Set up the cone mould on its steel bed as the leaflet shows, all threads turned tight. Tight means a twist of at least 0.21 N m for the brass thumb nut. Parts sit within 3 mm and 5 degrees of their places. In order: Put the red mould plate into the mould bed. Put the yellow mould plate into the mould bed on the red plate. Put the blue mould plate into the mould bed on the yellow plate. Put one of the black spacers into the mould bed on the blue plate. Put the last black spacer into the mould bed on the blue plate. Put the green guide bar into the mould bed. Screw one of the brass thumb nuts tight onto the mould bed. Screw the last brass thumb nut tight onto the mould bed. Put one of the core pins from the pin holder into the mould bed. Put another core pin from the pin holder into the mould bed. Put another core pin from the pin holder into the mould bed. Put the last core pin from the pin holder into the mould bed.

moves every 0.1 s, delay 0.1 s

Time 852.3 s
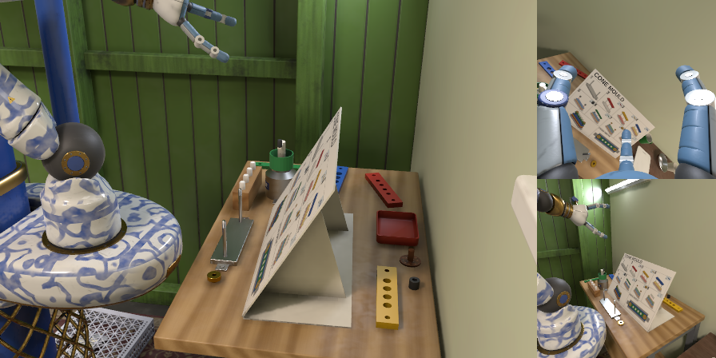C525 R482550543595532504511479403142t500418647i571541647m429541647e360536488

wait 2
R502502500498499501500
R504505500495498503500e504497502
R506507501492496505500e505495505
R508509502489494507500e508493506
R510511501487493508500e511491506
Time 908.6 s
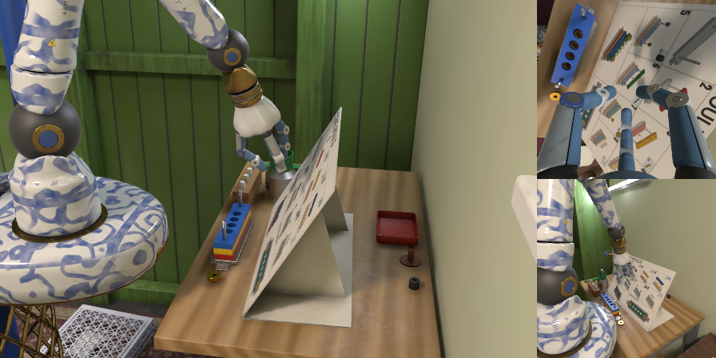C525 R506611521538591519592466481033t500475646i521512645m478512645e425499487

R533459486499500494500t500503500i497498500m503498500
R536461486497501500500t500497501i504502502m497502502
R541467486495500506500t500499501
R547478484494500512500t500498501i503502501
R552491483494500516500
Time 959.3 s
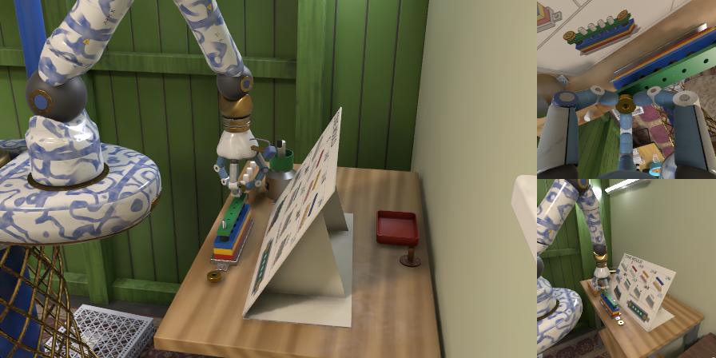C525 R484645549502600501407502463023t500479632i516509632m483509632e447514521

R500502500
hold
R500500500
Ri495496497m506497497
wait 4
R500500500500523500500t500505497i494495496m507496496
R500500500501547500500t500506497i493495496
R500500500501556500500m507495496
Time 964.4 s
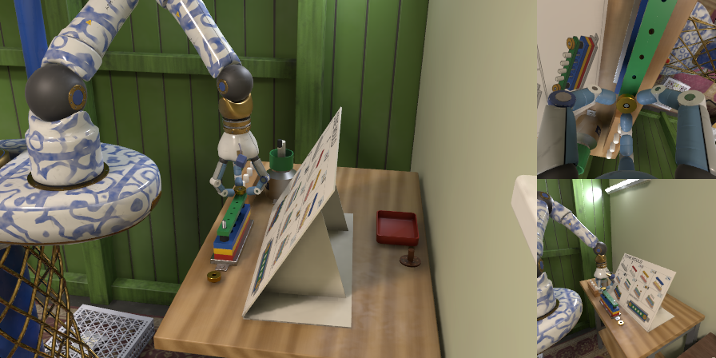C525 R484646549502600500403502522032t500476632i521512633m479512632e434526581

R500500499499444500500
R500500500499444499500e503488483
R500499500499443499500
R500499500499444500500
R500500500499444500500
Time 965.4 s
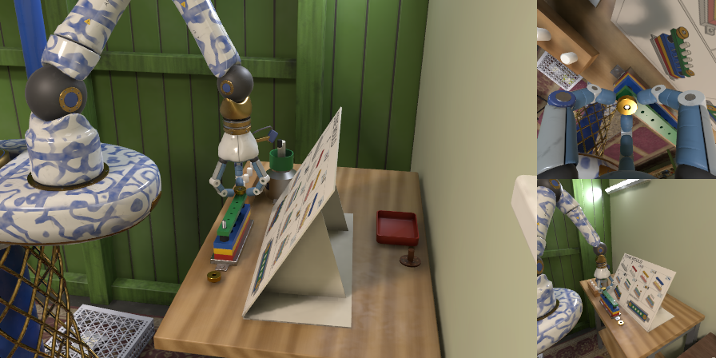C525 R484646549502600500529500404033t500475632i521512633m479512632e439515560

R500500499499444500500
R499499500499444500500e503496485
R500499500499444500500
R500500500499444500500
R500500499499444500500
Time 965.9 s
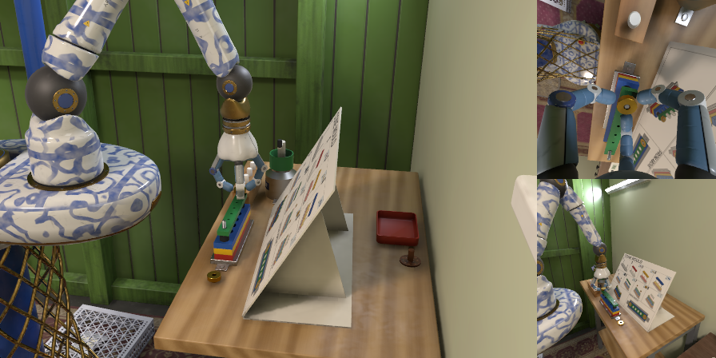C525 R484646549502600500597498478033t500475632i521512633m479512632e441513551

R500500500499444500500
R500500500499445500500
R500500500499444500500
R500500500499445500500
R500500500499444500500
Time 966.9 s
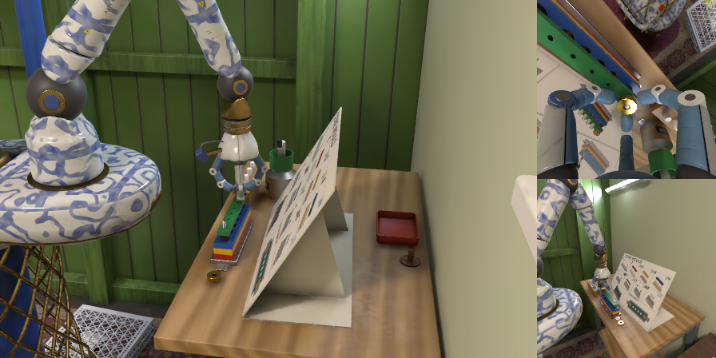C525 R483646549501600500471500596033t500475632i521512633m479512632e445512534

R500500500499444500500
R500500499499444500500
R499500499499445500500
R499500500499444500500
R500500500499444500500
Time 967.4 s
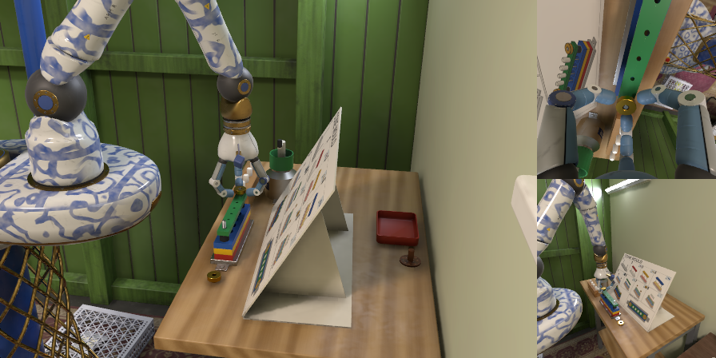C525 R483646549501600500403501522033t500475632i521512633m479512632e447513525

R500500500499445500500t500503500i498499500m502499500
R499500500499444500500t500509500i493496500m507496500
R499500499499448500500t500501500i499499499m501499500e508511468
R500500499500468500500t500502499i497498498m503498498
R500500499501489500500t500504496i495497495m504497496
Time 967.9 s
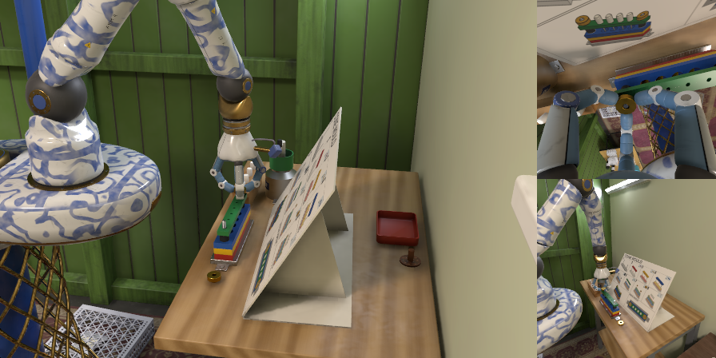C525 R483646549502600500423501436025t500479633i518510633m483510632e450516515

R499500501500498500500t500505497i494497496m506497496
Rt500504498i497498498m504498498
R500499500500504500500i497498498e500502497
R499499500501524500500e500501497
R499500500501545500500i496498498
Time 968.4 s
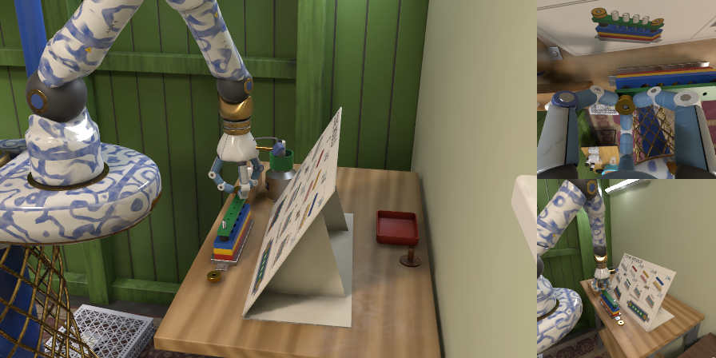C525 R484646549502600500426501433023t500479632i516509630m483510631e450518512

R500500500501554500500t500503498
R500499500501556500500t500504498m504497498
R500499500501557500500i495498498m505497497
R500499500501556500500t500505497i495497497m505496496
R500499500501556500500
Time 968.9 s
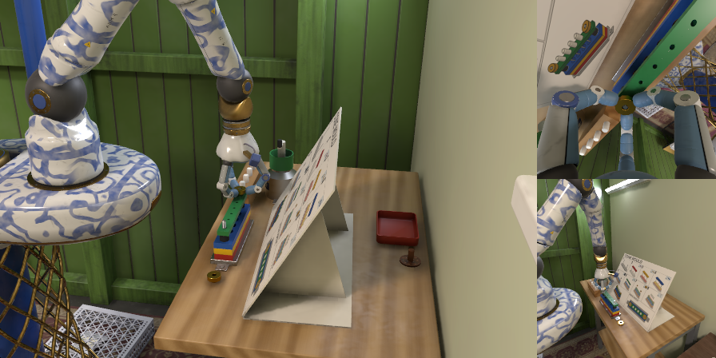C525 R483646549502600501404501527023t500480632i516509630m483510631e448514521

R500500500501556500500
R500499499501556500500
R500499499501556500500t500504498m505496497
R500499499501556500500
R500499499501556500500
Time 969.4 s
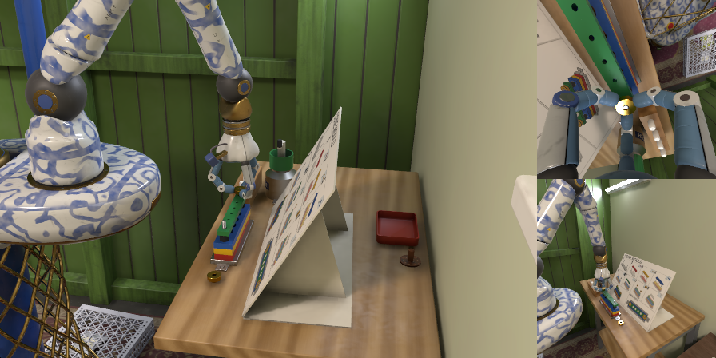C525 R483646549502600500475500597023t500480631i516509630m483511631e446512530

R500499500501556500500
R500499500501556501500t500503498i494497497
R500499499502556501500
R500499499501556500500
R500499499501556500500
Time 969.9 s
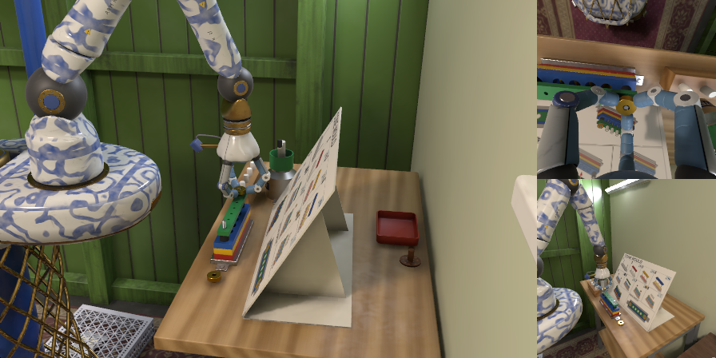C525 R484646549501600500564499577023t500480631i516510631m483511631e445512536

R499499500501556500500
R499499499501556500500
R499499499501556500500
R499499500501556500500
R499500500501555500500i493497496
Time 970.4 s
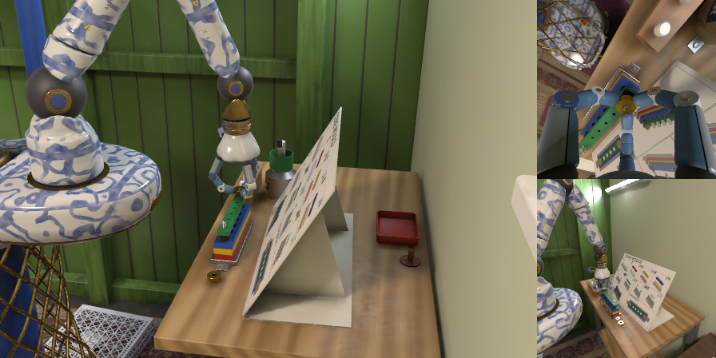C525 R484646549502600500596499473023t500480631i516509631m484510631e442512546

R499499500501556500500e495503518
R499499500502556500500
R499499500502556500500
R499499500501556500500
R499500501501556501500
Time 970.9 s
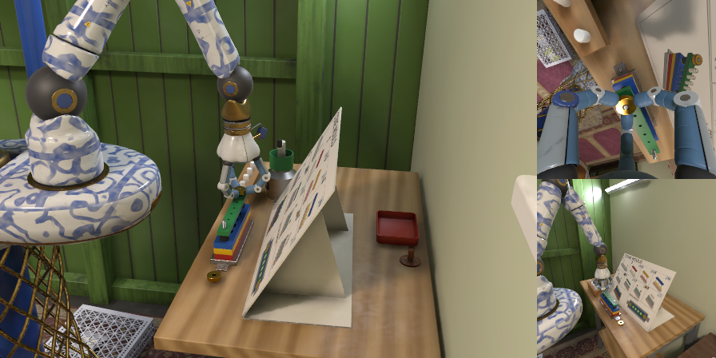C525 R484646549502600501525500403023t500480632i516509631m484510631e440514555

R499499501501556500500
R499499501501556500500
R499500501501555500500e494508523
R500500501501555501500i493497495
R500499501501556501500
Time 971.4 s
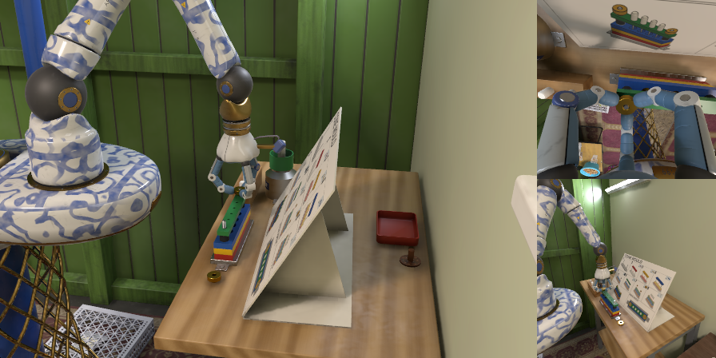C525 R484646549502600501429502430023t500480631i516510631m484510631e438517565

R500500501501556501500m504495497
R500500501501556500500t500502499i495497497m503496498e493513525
R500499501501556500500t500501499i498499499m501499499
R500499501501552501500t500499500i501500500m500501500
R500500501500533501500t500499500i500501500m499501500
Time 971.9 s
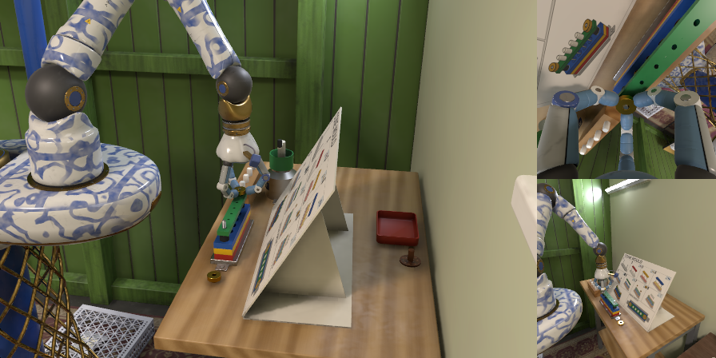C525 R483646549502600501401502516023t500480632i517510631m483510631e435522575

R500500500t500498500i501501500m498501500
Rt500497500i501502500m497501500
R500500500500500500500m498501500
Ri500501499
R500500500500496500500
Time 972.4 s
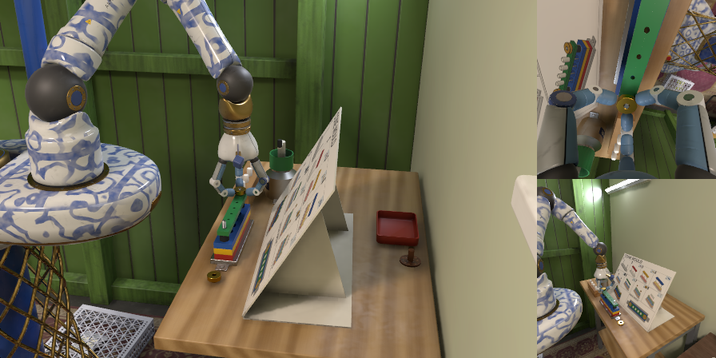C525 R484646549502600500410501544030t500476632i520511631m481512632e434524578

R500500499500476500500
R500500499499456500500
R499500499499446500500
R499500500499444500500i501500501m499500500
R500499500499444499500
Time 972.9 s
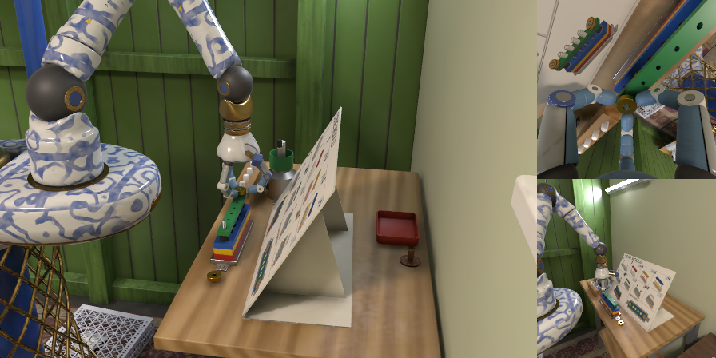C525 R483646549501600500400501491030t500476632i519512630m481512632e436521572

R500499500499443499500t500499501i502501502m498500501
R500500500499444499500
R500500500499444500500
R500500499498444500500
R500500500499444500500
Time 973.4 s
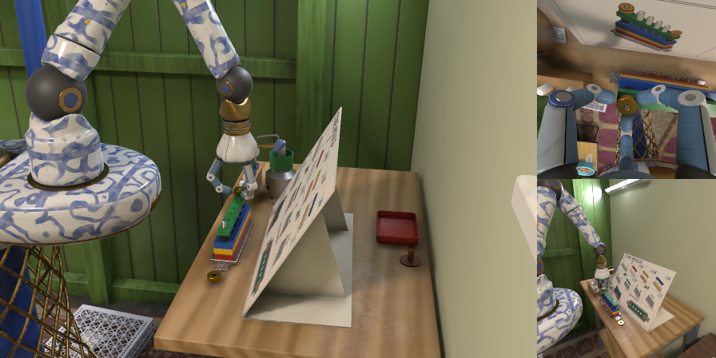C525 R484646549502600500458501409033t500475633i521512632m479512632e439516561

R500499500499445500500
R500499500499444500500e503496485
R500500500499444499500
R500500500499444500500
R500500499499445500500
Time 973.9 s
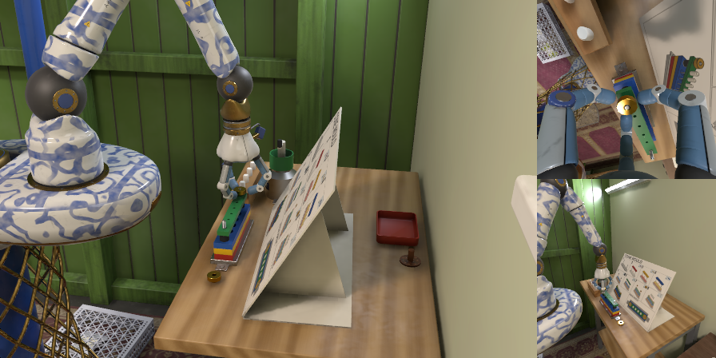C525 R484646549502600500566499425033t500475633i521512632m479512632e441513551

R500500500499444500500
R500499500499444500500
R500499499499444500500
R500500499499444500500
R500500500499444500500
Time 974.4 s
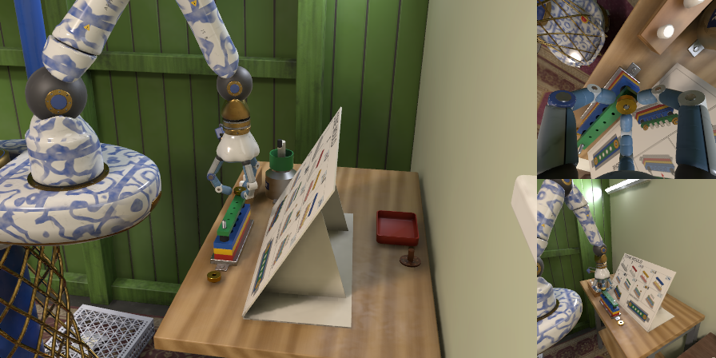C525 R484646549502600500598498519033t500475633i521512632m479512632e443512542

R499500500499444500500
R499500500499444500500
R500500500499445500500
R500500500498445500500
R500500500498444500500
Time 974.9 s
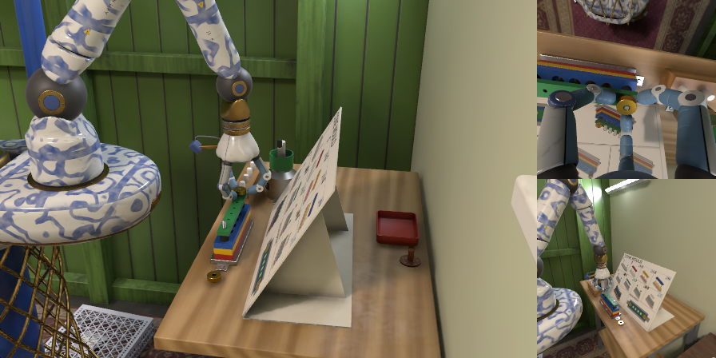C525 R484646549502600501542499591033t500475633i521512632m479512632e445512535

R500500500499445500500e504502487
R500500499499444500500
R500500500499444500500
R500500500499444500500
R500500499499445500500
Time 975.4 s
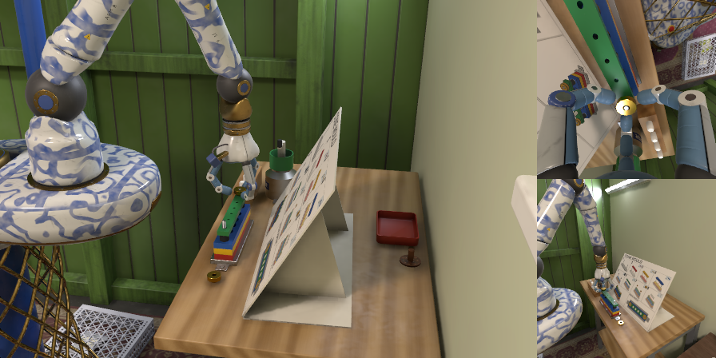C525 R484646549502600500434501575033t500475633i521512632m479512632e447513525

R499500500499444500500
R499500500499444500500
R500500500499444500500
R500500499499444500500t500504500i498499500m502499500
R500500500499444500500t500506500i493496500m507496500
